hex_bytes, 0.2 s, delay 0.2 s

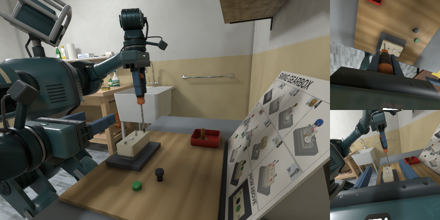R -164 108 356, 36 0 93, 93 0 -36, 76. L -84 80 547, 3 100 -1, -25 0 -97, 29. Base. Camera 1159, -2 26 96, 100 6 0

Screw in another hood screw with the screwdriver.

8008008008008008004E280B7FD8007F7800898FE3800800800
